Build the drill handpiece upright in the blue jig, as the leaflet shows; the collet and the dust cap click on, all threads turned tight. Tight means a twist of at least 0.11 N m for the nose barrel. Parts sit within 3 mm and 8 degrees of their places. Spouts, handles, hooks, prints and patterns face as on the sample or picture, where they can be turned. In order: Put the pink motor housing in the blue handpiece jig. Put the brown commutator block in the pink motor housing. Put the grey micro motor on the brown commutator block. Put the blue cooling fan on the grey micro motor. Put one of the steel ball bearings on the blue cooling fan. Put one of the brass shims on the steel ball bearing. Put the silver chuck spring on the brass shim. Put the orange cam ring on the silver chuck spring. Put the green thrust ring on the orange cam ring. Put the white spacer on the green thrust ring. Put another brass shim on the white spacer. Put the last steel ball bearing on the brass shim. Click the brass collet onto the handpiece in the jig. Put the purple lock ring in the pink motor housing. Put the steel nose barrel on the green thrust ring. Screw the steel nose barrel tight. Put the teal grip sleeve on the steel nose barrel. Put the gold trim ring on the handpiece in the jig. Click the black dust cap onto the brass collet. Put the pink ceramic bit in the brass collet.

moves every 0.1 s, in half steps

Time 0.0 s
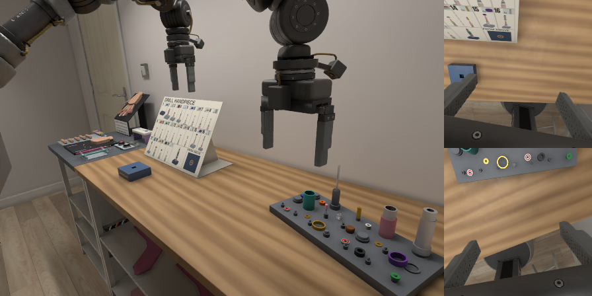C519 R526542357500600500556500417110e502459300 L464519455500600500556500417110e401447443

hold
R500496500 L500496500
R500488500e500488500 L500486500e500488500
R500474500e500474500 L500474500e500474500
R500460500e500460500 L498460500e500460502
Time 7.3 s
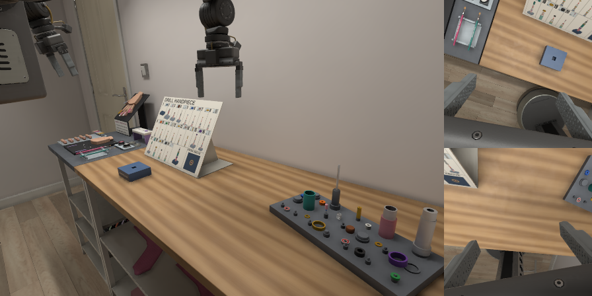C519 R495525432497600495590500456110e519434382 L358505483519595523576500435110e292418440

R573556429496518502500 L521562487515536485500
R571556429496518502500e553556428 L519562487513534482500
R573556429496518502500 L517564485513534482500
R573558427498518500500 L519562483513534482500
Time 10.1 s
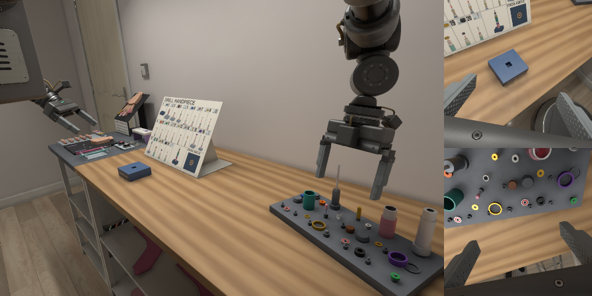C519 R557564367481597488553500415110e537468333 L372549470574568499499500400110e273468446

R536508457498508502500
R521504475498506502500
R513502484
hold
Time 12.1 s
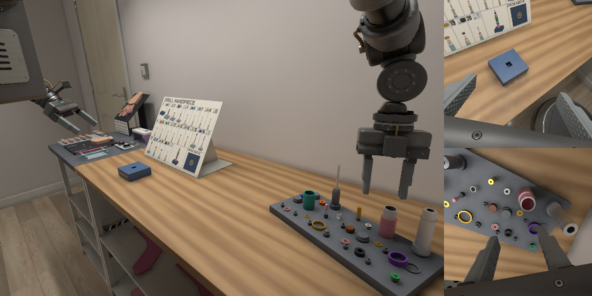C519 R575568363496599490593500464045e537468336 L372549471574568499499500400110e273468446

R520508509508464496500
R520508509508464496500
R520508511508462498500
R520508511508462498500
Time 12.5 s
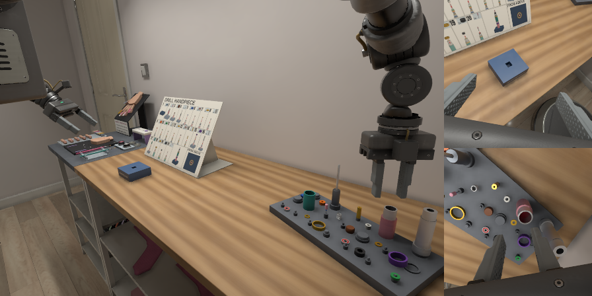C519 R579569365499600495599500489036e537469336 L372549471574568499499500400110e273468446

R520508511508464498500e502512504
R518510509508466500500e498514504
R514516507506474500500
R508520506504482500500
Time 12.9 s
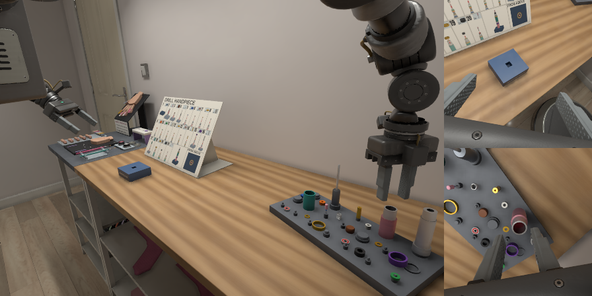C519 R582572367500600499599500510036e537471337 L372549470574568499499500400110e273468446

R504520502502490500500
R502516502
hold
R500502500
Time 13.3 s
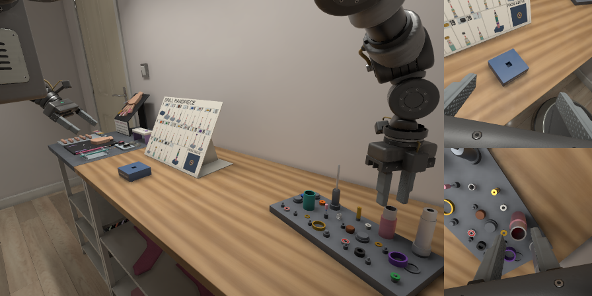C519 R583575367500600500599500513036e537473339 L372549471574568499499500400110e273468446

hold
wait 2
R500508500
R500520500
R498536500
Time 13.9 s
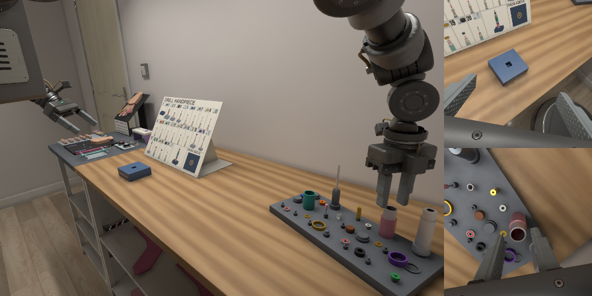C519 R583577367500600500599500513036e537473340 L372549471574568499499500400110e273468446

R498546500
R500546500
R500536500
R500524500
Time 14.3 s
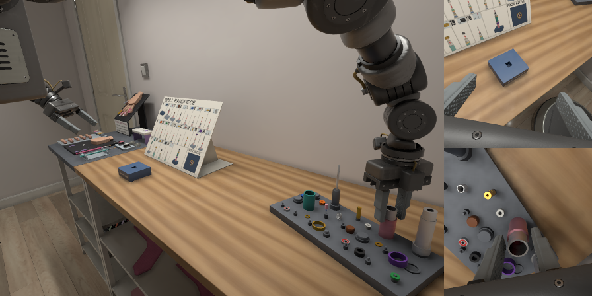C519 R583585367500600500599500513036e536478344 L372549471574568499499500400110e273468446

R500514500
hold
hold
hold
R500500500500500500486
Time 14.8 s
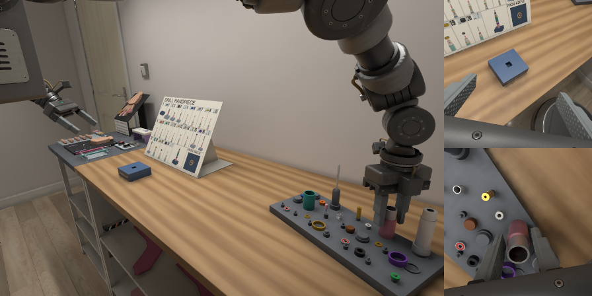C519 R583587367500600500599500513036e536480345 L372549471574568499499500400110e273468446

hold
hold
hold
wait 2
R500488500
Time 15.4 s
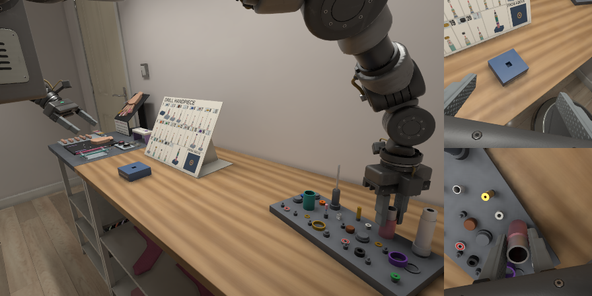C519 R583587367500600500599500513028e536480345 L372549471574568499499500400110e273468446

R500476500
R500458500
R496446502
R482434509
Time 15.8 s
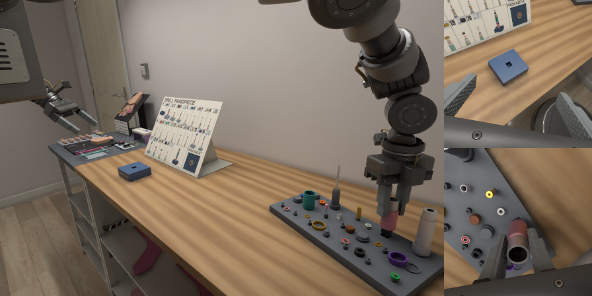C519 R583580367500600500599500513028e537475341 L372549471574568499499500400110e273468446

R463432521500498500500
R437446538
R414468553500496500500
R402488560500496500500
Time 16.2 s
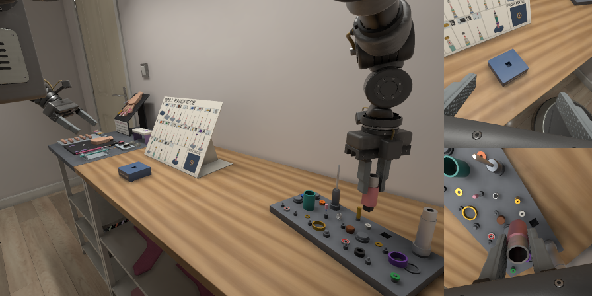C519 R572570374501600500599499514028e537470333 L372549470574568499499500400110e273468446

R400498562500494502500
R398502562500494502500
R400502562
R398502562500496500500e500498540
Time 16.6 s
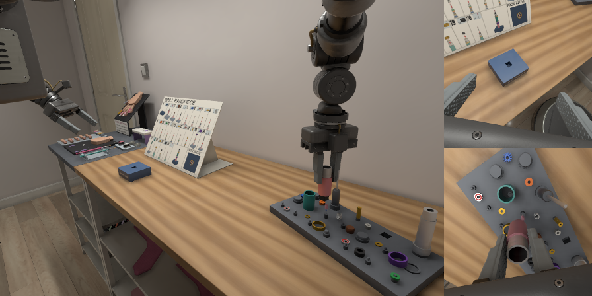C519 R552570386501600500598499518028e537469336 L372549471574568499499500400110e273468446

R398502560500496502500e498496548
R398500562500494502500e496498556
R398502562e494502564
R400502560500496500500e491500572
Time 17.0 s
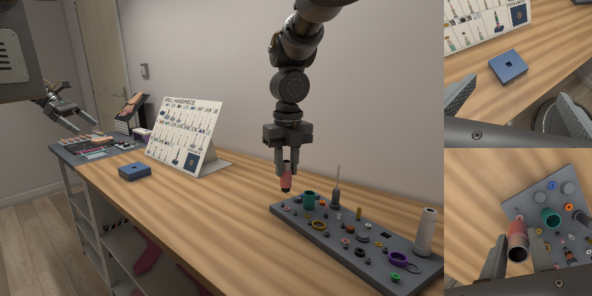C519 R532570399500600500598500521028e537469347 L372549471574568499499500400110e273468446

R400502560500494500500
R400500562
R398502562500496502500
R400502562500496500500
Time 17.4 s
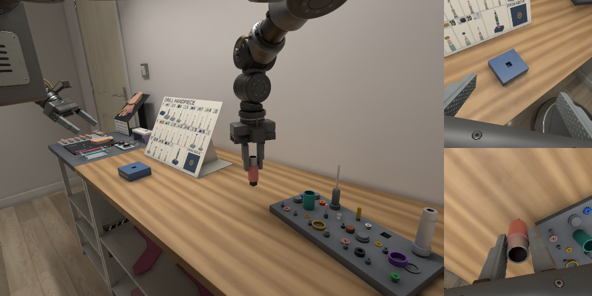C519 R515570409501600500597500523028e533470363 L372549471574568499499500400110e273468446

R400502560500494500500
R400502560500494500500
R398502560500494502500
R398502562e444506594
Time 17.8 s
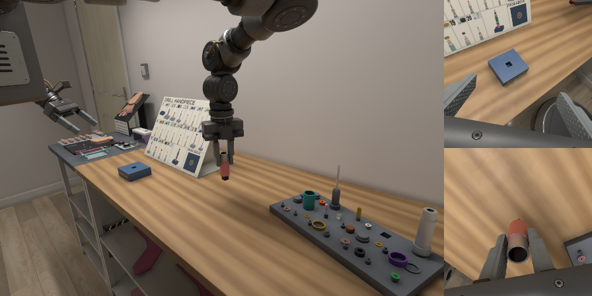C519 R492571423500600500596500527028e525473382 L372549471574568499499500400110e273468446

R398500562502496500500e438504592
R400500562502494500500e430504591
R400502560
R400502560500496500500
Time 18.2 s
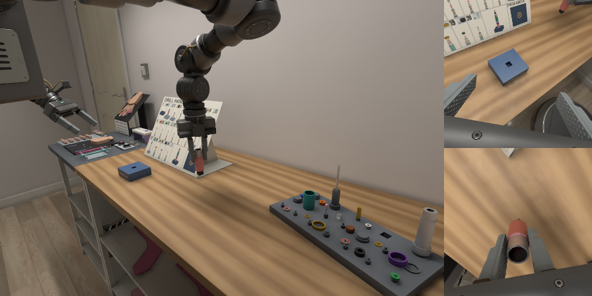C519 R475571434500600500595500530028e512474400 L372550471574568499499500400110e273468446

R400500560500496500500
R402500560500494500500
R400502560
R400502560500496500500e402506562
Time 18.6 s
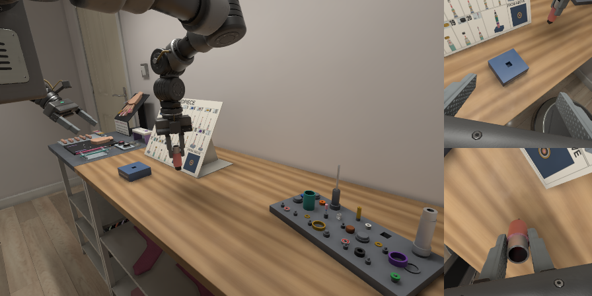C519 R453572448500600500594500533028e495476414 L372550471574568499499500400110e273468446

R398502560502496500500e400502556
R400500562502494500500e396500550
R400502560502494500500e392504544
R400500562500494500500 L500498500
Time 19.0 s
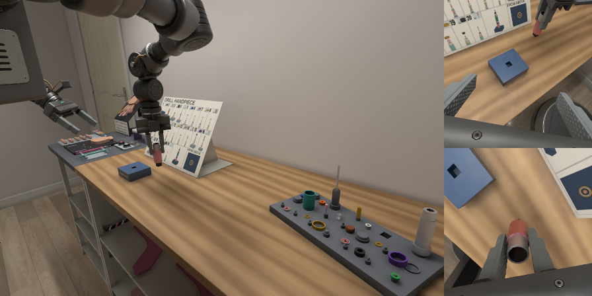C519 R433572460500600500593500536028e475477425 L372550471574568499499500400110e273468446

R400502560
R402502558500496500500
R408504555502496500500
R424510547502496500500
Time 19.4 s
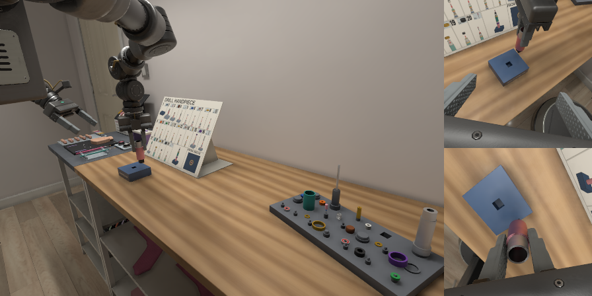C519 R414573472500600499592500539028e449479430 L372549471574568499499500400110e273468446

R447516534
R471516519502498500500
R490514510
hold
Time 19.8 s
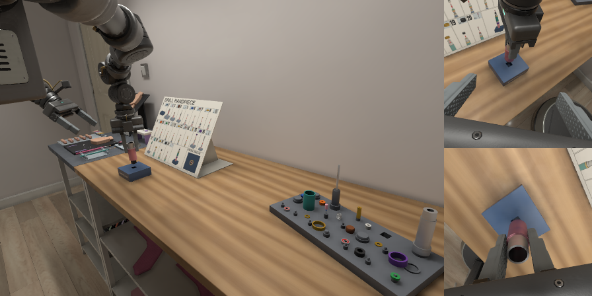C519 R406576477500600500591500541028e436482429 L372549471574568499499500400110e273468446

R500504500
hold
hold
hold
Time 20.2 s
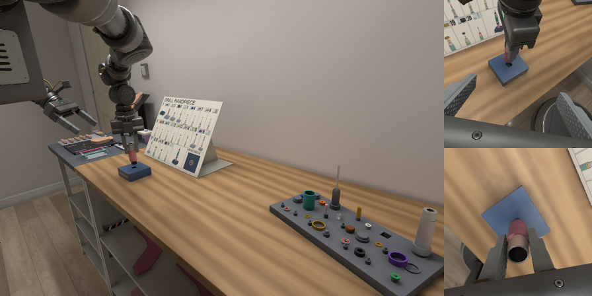C519 R406576477500600500591500541028e436483429 L372549471574568499499500400110e273468446

R498508496
R498518494500502500500
R498522494
R498516498
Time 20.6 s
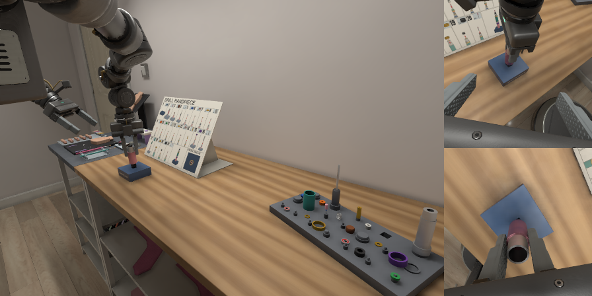C519 R406579476500600500592500540028e435485429 L372549471574568499499500400110e273468446

R500508500
hold
hold
R500508500
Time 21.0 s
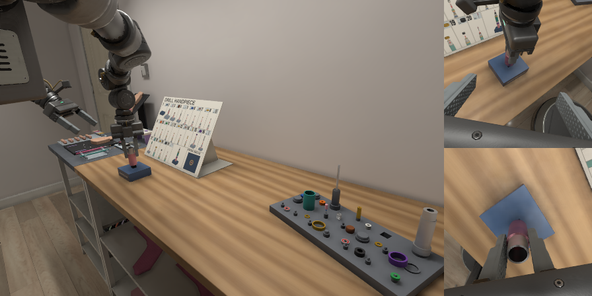C519 R405580476500600500592500540028e434485429 L372549471574568499499500400110e273468446

R500514500
R500518500
R500514500
hold
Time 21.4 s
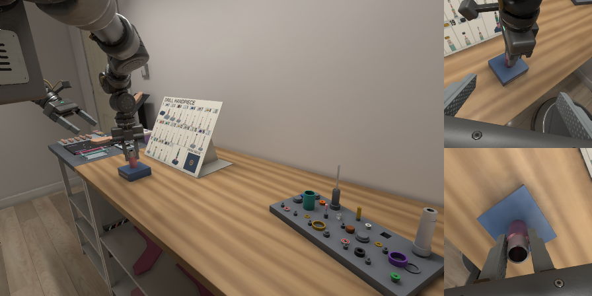C519 R406584476500600500592500540028e433488428 L372549471574568499499500400110e273468446

hold
hold
R500500500500500500510
R500500500500500500507
hold
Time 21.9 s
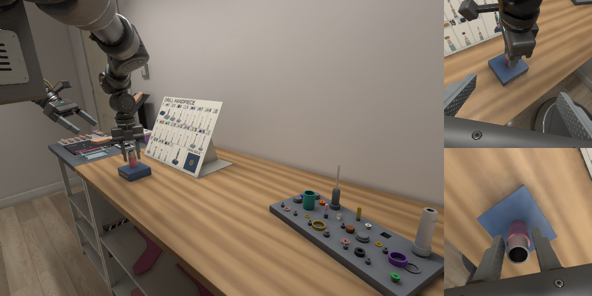C519 R405584476500600500592500540037e433488428 L372549471574568499499500400110e273468446

hold
R500494500
R500482500
R500466500
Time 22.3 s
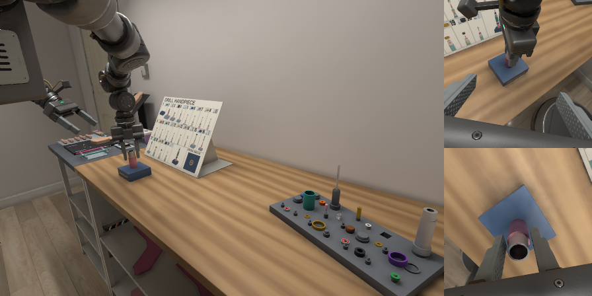C519 R405582476500600500592500540035e433487428 L372549471574568499499500400110e273468446

R500448500
R510440494e538452511
R523442485e556452512
R547458470498498500500e584462505
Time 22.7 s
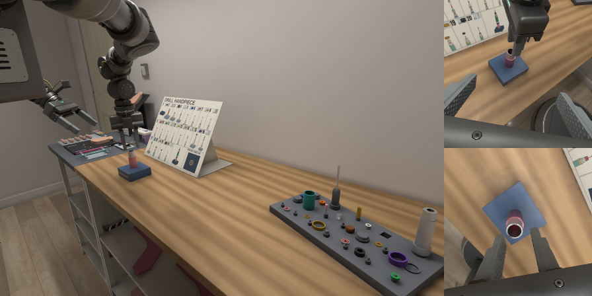C519 R408571474501600501592499540035e441479430 L372549471574568499499500400110e273468446

R570478455e610478496
R588492445
R598502438500498500500
R599508436500496500500
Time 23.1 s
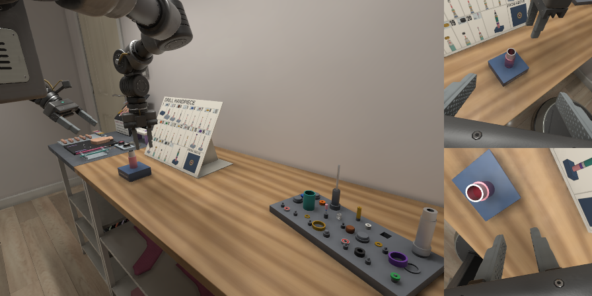C519 R425569463501600501591499541035e464476428 L372549471574568499499500400110e273468446

R597510434
R597510436498496500490e606498460
R596510438e602496454
R596510438498496500500e596498450
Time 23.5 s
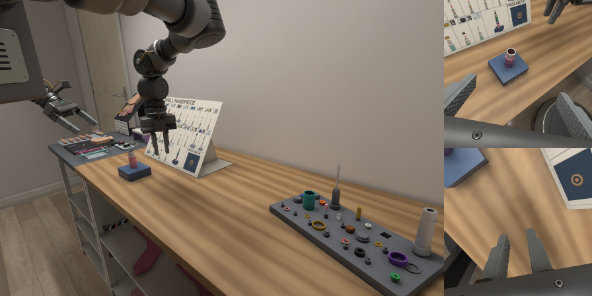C519 R442571452500600500590499543025e486476420 L372549471574568499499500400110e273468446

R599510436e596500442
R596510438500496500500e592494437
R596510438
R596508438500498500500
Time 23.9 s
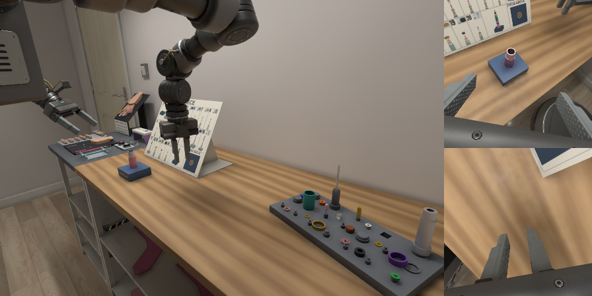C519 R463573438500600501589499546025e504475408 L372550471574568499499500400110e273468446

R596508438498498500500
R597510436498496500500
R596510438
R596510438500496500500e563494412
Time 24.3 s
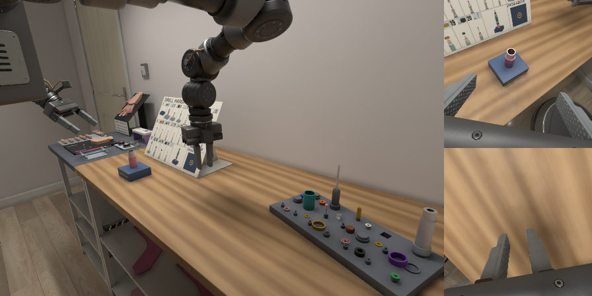C519 R482575426500600500588500547025e519475392 L372549471574568499499500400110e273468446

R596510438e557488412
R598508438
R596508438500498500500
R599510436500496500500
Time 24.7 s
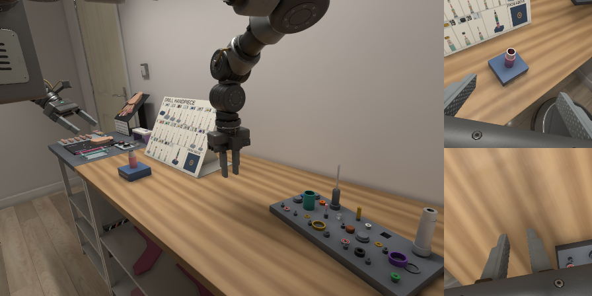C519 R501577413500600500587500549025e529474374 L372550471574568499499500400110e273468446

R596510438
R596510438500498500500
R596508438500498498500
R596508438500496498500
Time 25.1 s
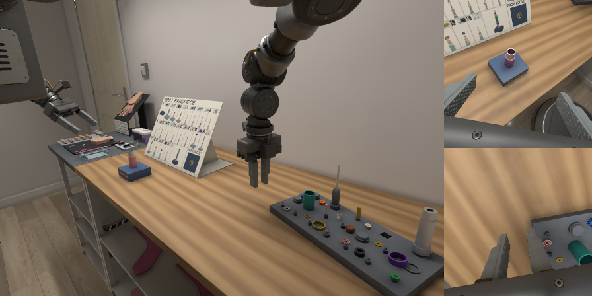C519 R520579401500600500586500551025e535473356 L372549471574568499499500400110e273468446

R596508438e513490430
R596510438500498500500e509492434
R596510438500498500500e506492442
R596510438500496500500
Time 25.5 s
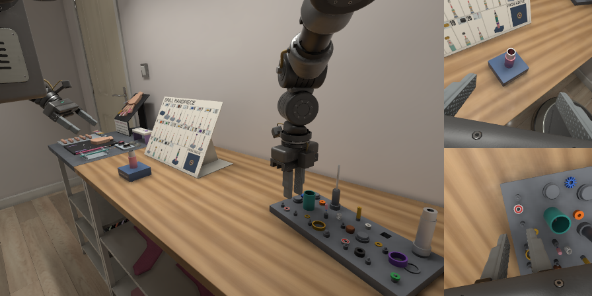C519 R539581388500600500585500553025e537472342 L372549471574568499499500400110e273468446

R596508440
R596508438
R592510439500498498500
R580514447
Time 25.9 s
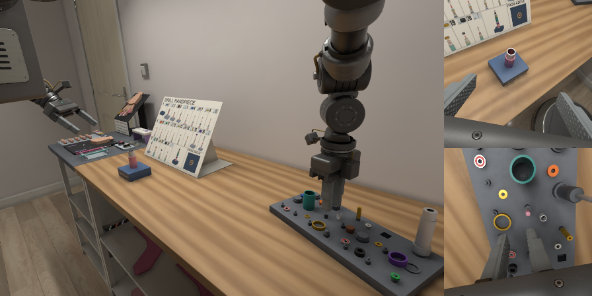C519 R558583376500600500584500554025e537472335 L372549471574568499499500400110e273468446

R562520460500498500500
R539520475500498500500
R518518489
R506512496
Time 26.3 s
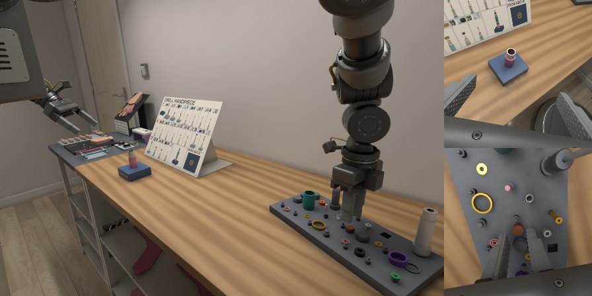C519 R565587371500600500583500555025e537473336 L372549471574568499499500400110e273468446

hold
hold
hold
R500508500
R500516500
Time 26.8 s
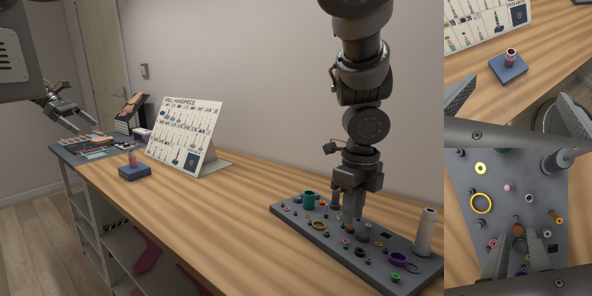C519 R565587371500600500584500555025e537474336 L372549471574568499499500400110e273468446

R498524500
R498526500
R498522500
R500514500
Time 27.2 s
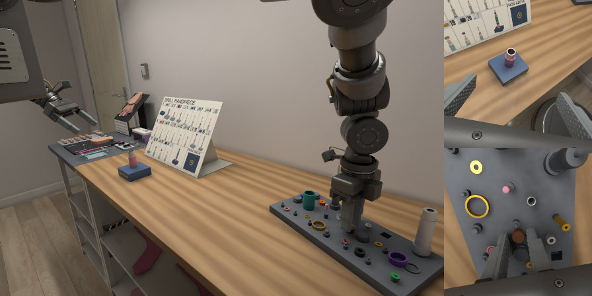C519 R565592371500600500583500555025e537476339 L372549471574568499499500400110e273468446

hold
R500500500
hold
R500500500500500500488
R500500500
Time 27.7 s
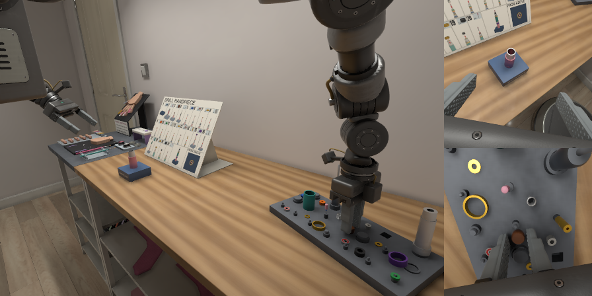C519 R565593371500600500584500555025e537477340 L372549471574568499499500400110e273468446

hold
hold
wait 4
R498486500
R494472504
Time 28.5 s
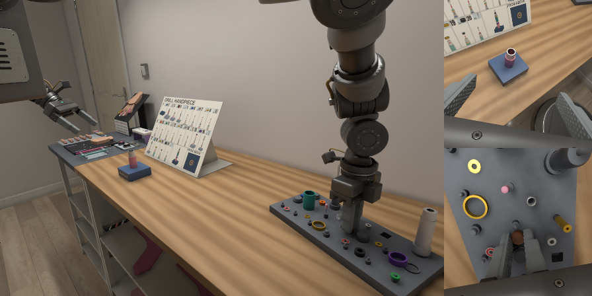C519 R565592371500600500584500555017e537476339 L372549471574568499499500400110e273468446

R475452515500502500500
R453442528500504500500
R428450545500506500500
R412468557500508500500
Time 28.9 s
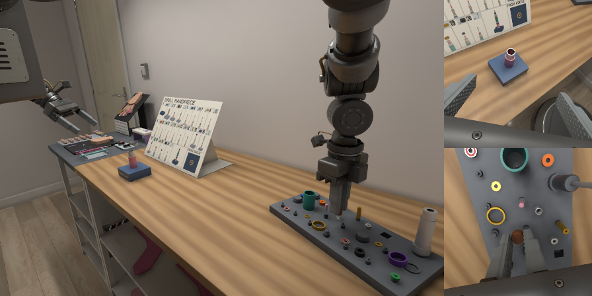C519 R557582376500600500585499553017e537472334 L372549470574568499499500400110e273468446

R403482564500508500500
R401488566500508502500
R397490566500508502500
R399490564500508500500
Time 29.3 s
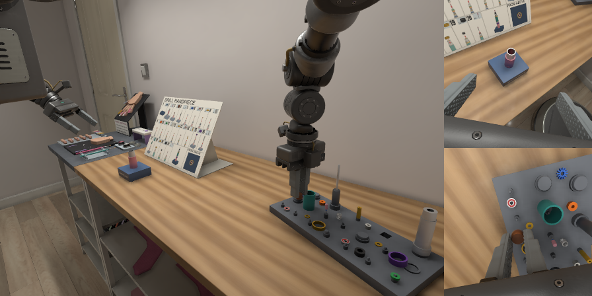C519 R538579389500600500588500548017e537472340 L372549471574568499499500400110e273468446

R397490564500508500500
R399492564500508502500e489506578
R399492564500508502500e485504583
R399490566500508500500e481504587
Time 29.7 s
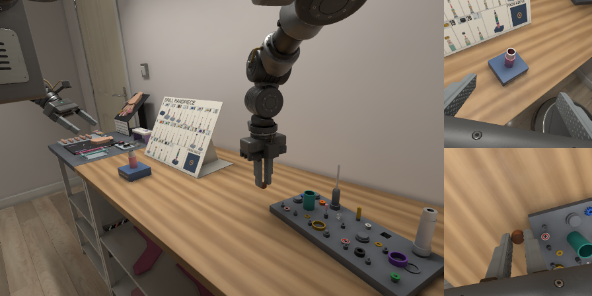C519 R518578402500600500590500543017e535474355 L372549471574568499499500400110e273468446

R399490564500508500500e474506591
R399490564500510500500
R399490564500510502500
R399490564500508502500
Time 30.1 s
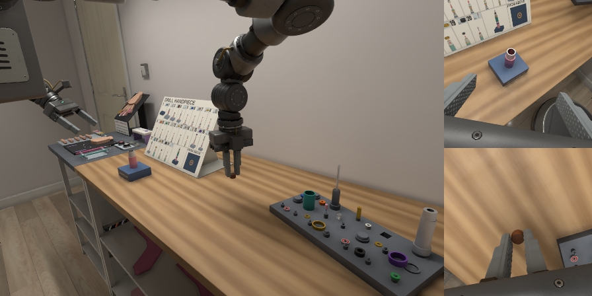C519 R498576415500600500593500537017e529475373 L372549471574568499499500400110e273468446

R397490566500508500500
R399490564500508500500
R399490564500508500500e434502596
R399490564500508500500
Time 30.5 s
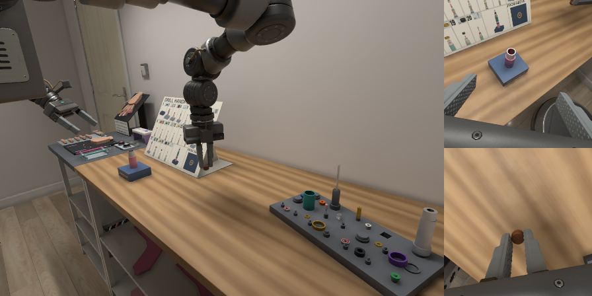C519 R478574428500600500595500532017e518477392 L372550471574568499499500400110e273468446

R399490566500508500500
R399490564500508500500
R399490564500508500500
R399490564502508500500
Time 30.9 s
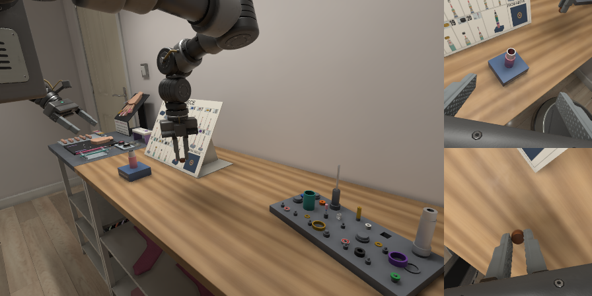C519 R458572441500600500596500527017e502478409 L372549471574568499499500400110e273468446

R399490564502508500500e405498566
R399490564500508500500e400496562
R399490564500508500500e392484560
R399490564500510502500e388480554
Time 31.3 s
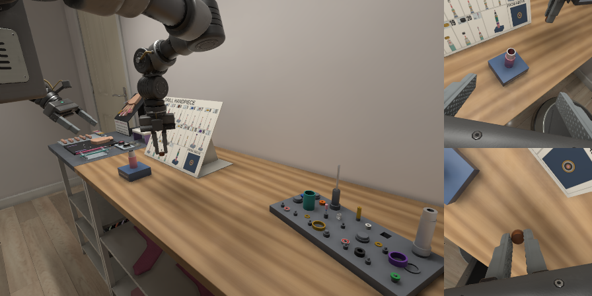C519 R441570452500600500598500522017e483477421 L372549471574568499499500400110e273468446

R399488564502508500500e388486544
R401488564502508500500e385494536
R402492560502508500500e379500529
R406490560500508500500
